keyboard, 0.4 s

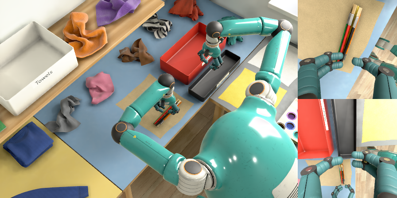R 235 1431 1186, 0 100 -1, 76 -1 -65, 18, tips 0 -18 129, 12 17 130, -12 17 131. L 23 1547 1001, -1 100 0, 90 1 -43, 18, tips 0 18 129, 12 -17 130, -12 -17 130. Base. Camera 1614, -3 82 57, 100 4 0

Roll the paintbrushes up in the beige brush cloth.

L> a9 r13 s21 q11 x1
